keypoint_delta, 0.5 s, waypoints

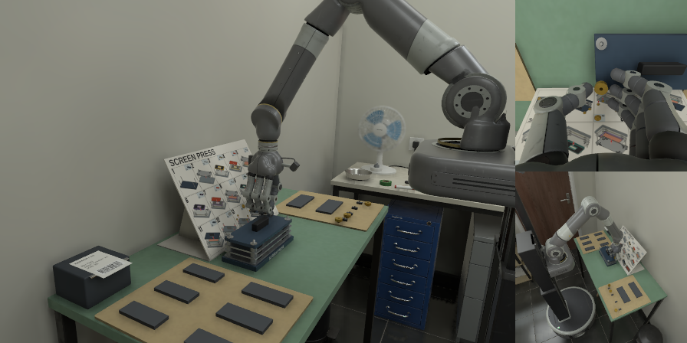R 34 380 1078, 0 100 0, -54 0 -84, 29, tips 0 -27 176, 30 25 178, 0 25 178, -30 24 178. Base. Camera 481, 0 24 97, 100 -2 0

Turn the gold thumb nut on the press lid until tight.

R500502500463500512537500489t500500500i500500500m500500500r500500500
